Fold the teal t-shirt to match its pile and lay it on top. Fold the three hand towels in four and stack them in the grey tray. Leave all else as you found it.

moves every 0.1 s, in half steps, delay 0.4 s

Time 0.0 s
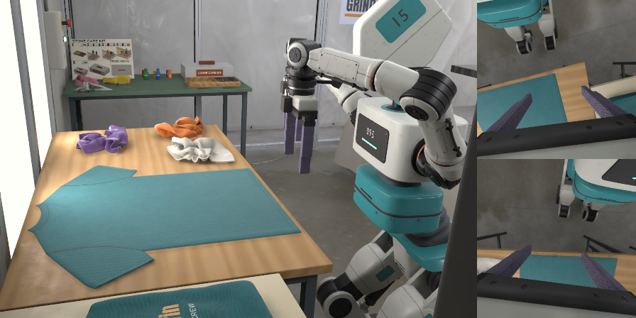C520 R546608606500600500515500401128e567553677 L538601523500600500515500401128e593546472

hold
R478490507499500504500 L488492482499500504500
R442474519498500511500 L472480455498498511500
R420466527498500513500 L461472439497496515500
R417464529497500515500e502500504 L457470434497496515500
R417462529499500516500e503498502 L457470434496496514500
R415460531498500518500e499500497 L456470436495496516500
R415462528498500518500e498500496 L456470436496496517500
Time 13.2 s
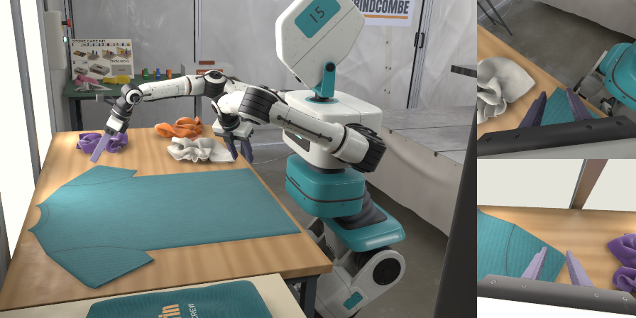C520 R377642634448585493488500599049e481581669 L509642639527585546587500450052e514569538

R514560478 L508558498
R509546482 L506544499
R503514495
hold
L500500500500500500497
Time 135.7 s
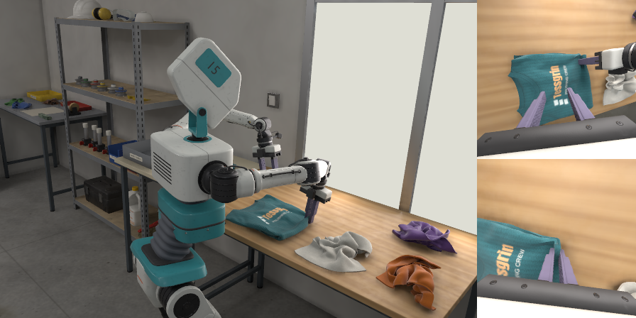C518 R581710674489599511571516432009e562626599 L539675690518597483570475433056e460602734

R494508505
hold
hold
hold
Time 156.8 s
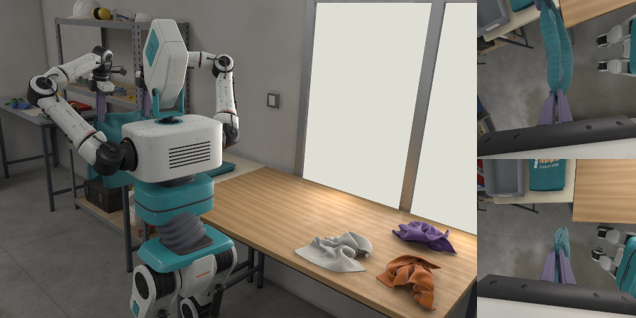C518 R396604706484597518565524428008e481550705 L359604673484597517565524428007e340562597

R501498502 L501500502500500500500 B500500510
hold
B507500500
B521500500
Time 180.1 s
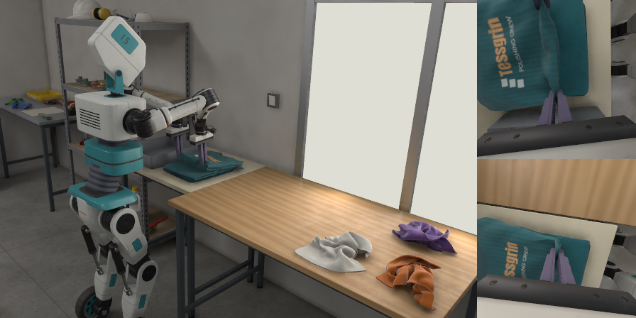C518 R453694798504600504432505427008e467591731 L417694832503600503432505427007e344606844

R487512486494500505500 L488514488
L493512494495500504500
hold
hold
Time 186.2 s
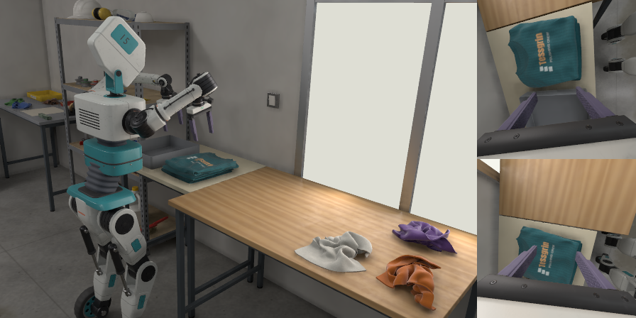C518 R456650789514598515433520429100e464569707 L410650831514598515433520428100e329583842

B466500501
B482500500
B496500498
B502500493
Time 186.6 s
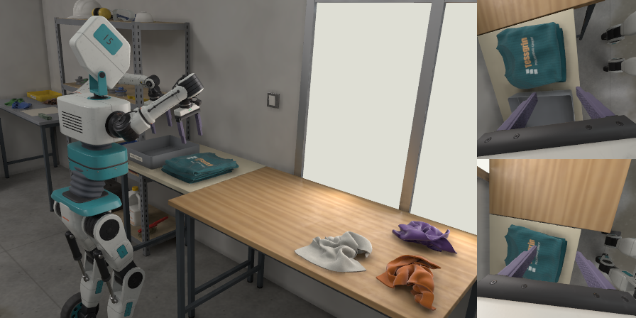C518 R442649772515598515433521429100e451569693 L396649815514598515433521429100e317583828

B502500486
B501500479
B500500473
B499500467
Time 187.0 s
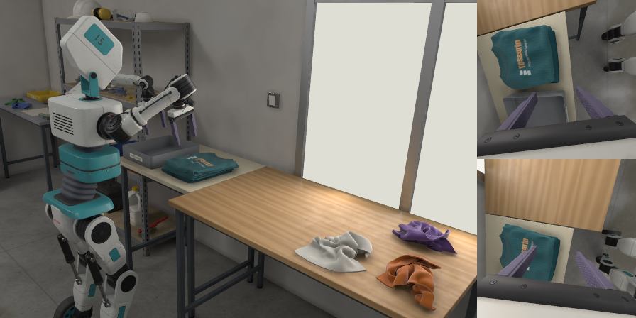C518 R437649767515598515433521429100e445569685 L392649810514598515433521429100e310583820

R502502499 B499500461
B500500455
B500500449
R500500500 L502500499 B500500444
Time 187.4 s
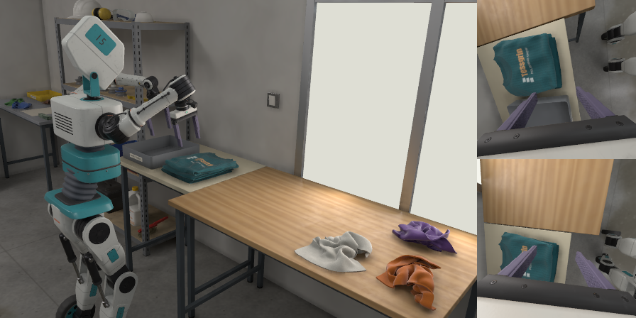C518 R442649759516598514428521434100e444569679 L400649805515598514428521434100e318583822

R499500498 B500500439
B500500434
B500500430
R500500500500502500500 L502500499 B500500427
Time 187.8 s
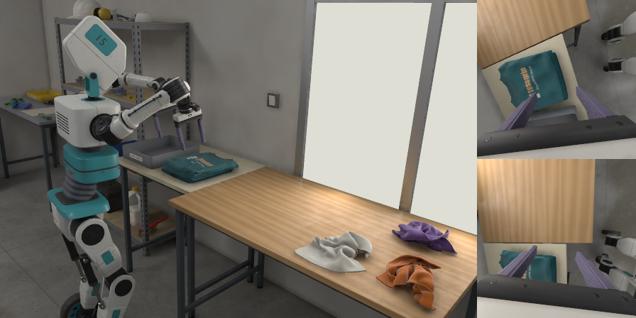C518 R449649742518598511419521445100e440569663 L414649794517598512419520445100e334583822

B500500424
B500500422
R499500498 B500500420
L499500498499502498500 B500500418
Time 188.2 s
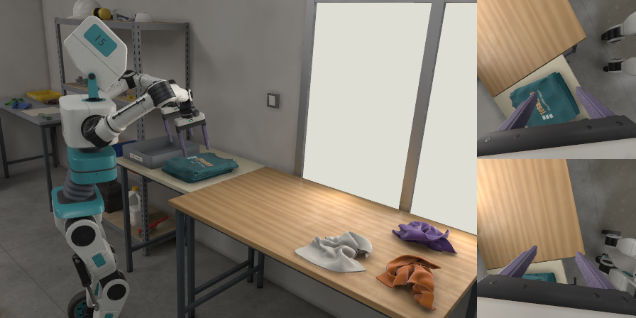C518 R455649716520598508410521463100e430569641 L431649774519598508410520463100e358583818

B500500417
L500500500500500500500 B500500417
B500500417
B500500418
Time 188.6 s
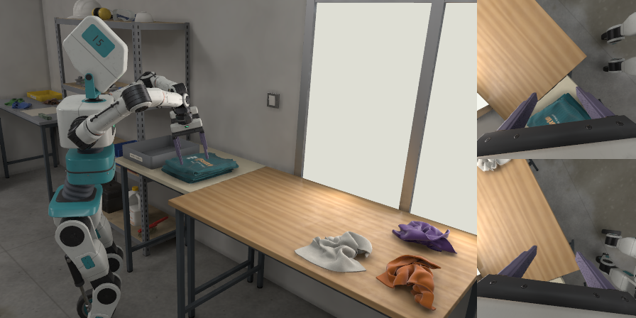C518 R454649681521598502403521489100e407569614 L447649743521598502403521489100e392583804

B500500419
R500498500 B500500421
B500500423
B500500426
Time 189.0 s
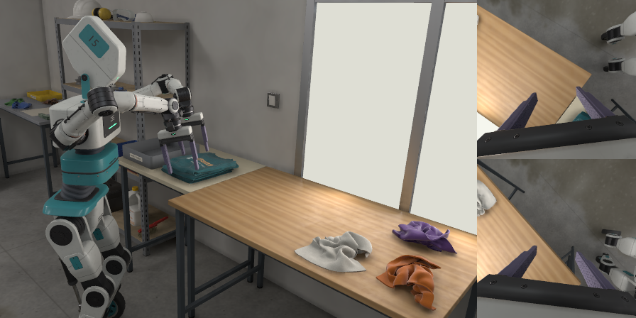C518 R444649650521598497403521514100e382569596 L454649712520598497403520514100e415583785

B500500430
B500500434
B500500438
L501500502 B500500442
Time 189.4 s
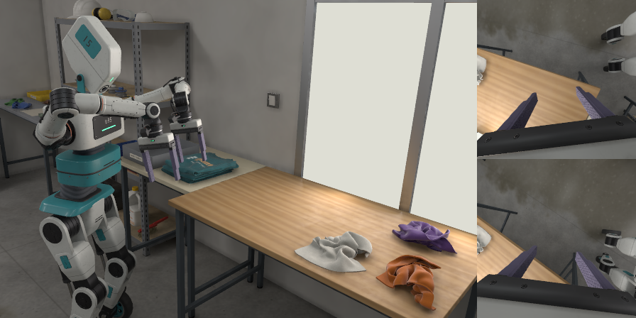C518 R429649624519598492409521537100e355569587 L452649682519598493409520537100e433583762

B500500447
R501500502 B500500453
B500500459
B500500466
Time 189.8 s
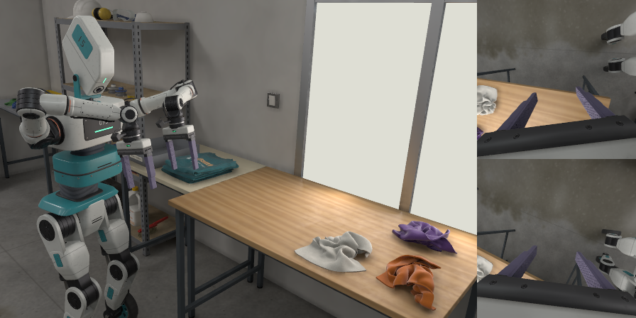C518 R414649608518598489417521552100e338569584 L447649661518598489417521552100e440583745

L501500502 B500500472
B500500478
R503500501500498500500 B500500484
L501498502 B500500491
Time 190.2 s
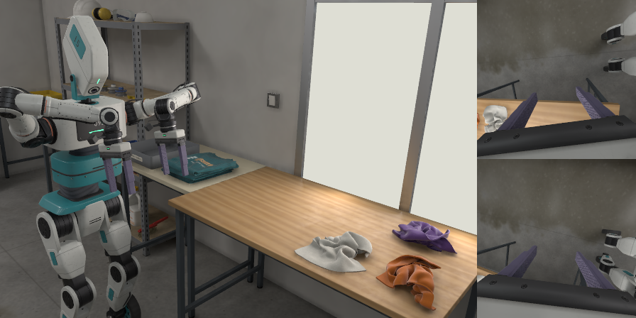C518 R399649596516598486426521564100e318569584 L440649643516598487426521564100e446583725

B501500497
B504500500
B510500501
B516500500
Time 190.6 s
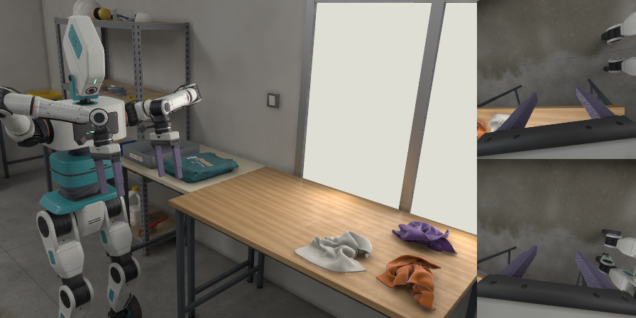C518 R394649593515598486429521567100e312569585 L437649638515598486429521567100e447583720

B522500500
B527500500
B532500500
B537500500
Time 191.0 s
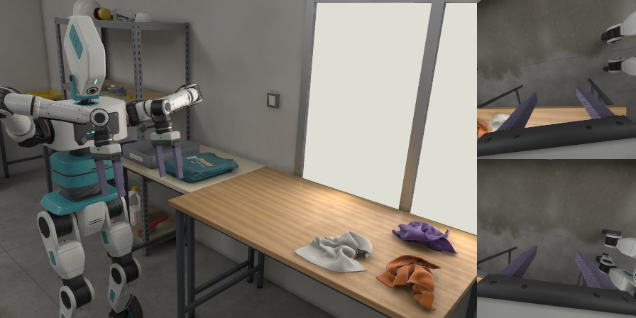C518 R396649591515598485429521567100e313569584 L439649636515598486429521567100e449583719

B542500500
B547500500
B551500500
B555500500
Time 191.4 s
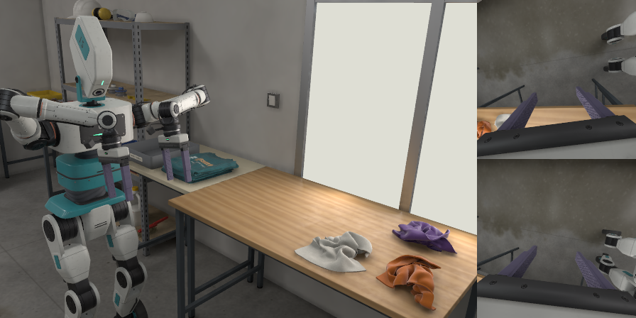C518 R407649581515598485429521567100e325569573 L450649627515598486429521567100e461583708

B559500500
B562500500
B565500500
B567500500
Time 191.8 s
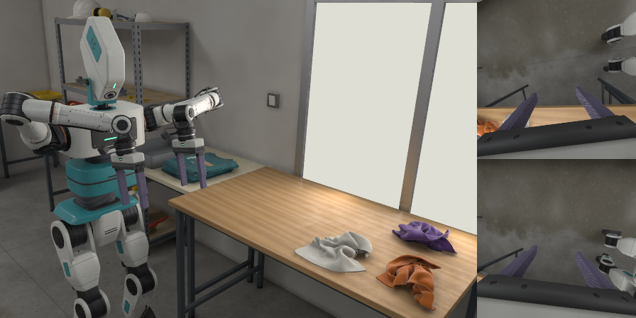C518 R421649568515598485429521567100e337569563 L464649614515598486429521567100e473583698

B569500500
B571500501
B572500501
B573500500
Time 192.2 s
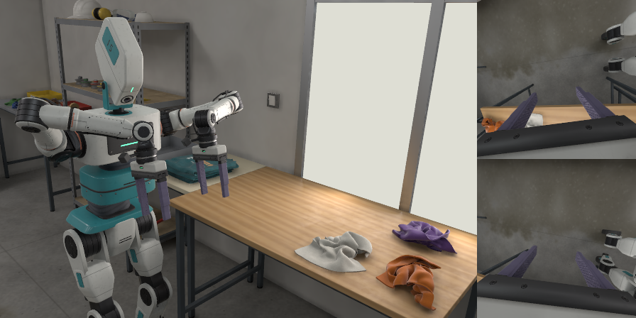C518 R442649550515598485429521567100e357569544 L485649595515598486429521567100e493583679

B573500500
B572500500
B571500500
B570500500
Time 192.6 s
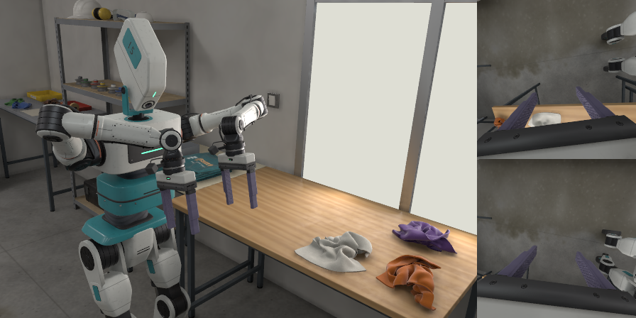C518 R469649526515598485429521567100e387569518 L512649572515598486429521567100e523583654

B569500500
B567500500
B565500500
B562500500
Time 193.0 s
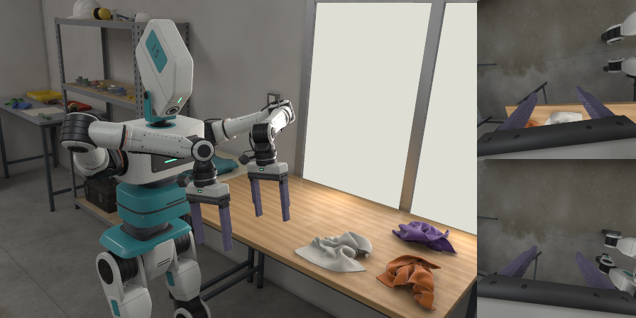C518 R490649508515598486429521567100e405569502 L533649553515598486429521567100e541583638

B558500500
B554500501
B550500501
B546500500
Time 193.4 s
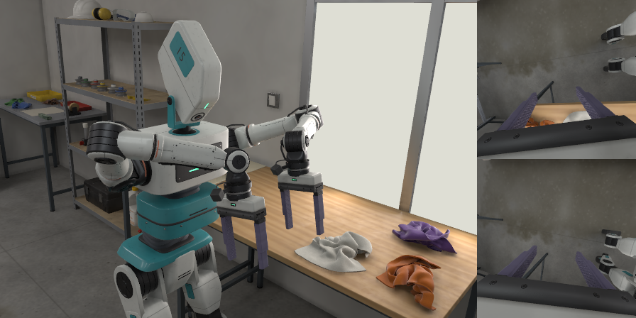C518 R515649486515598486429521567100e433569478 L558649532515598486429521567100e568583613

B541500500
B537500500
B532500500
B526500500
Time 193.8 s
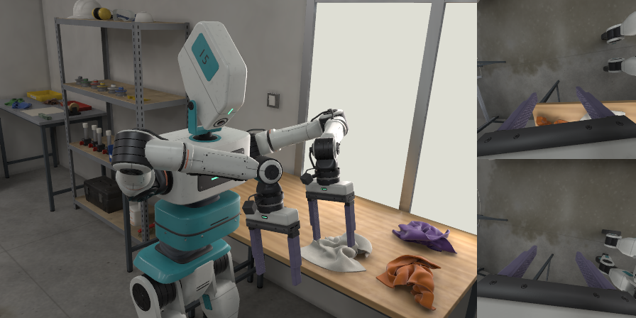C518 R532649471515598486429521567100e450569463 L575649517515598486429521567100e585583599

B520500500
B514500500
B509500500
hold
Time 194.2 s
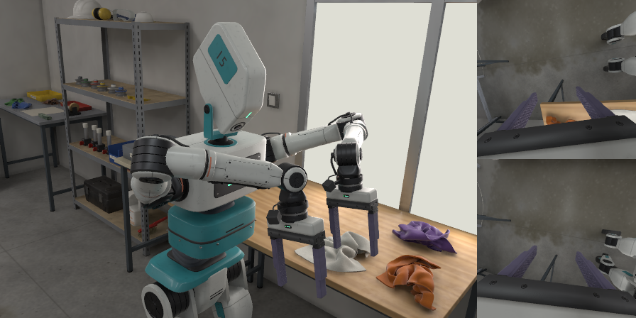C518 R543649461515598486429521567100e461569454 L586649507515598486429520567100e596583589

B501500503
B501500509
B502500517
L502502499 B502500523
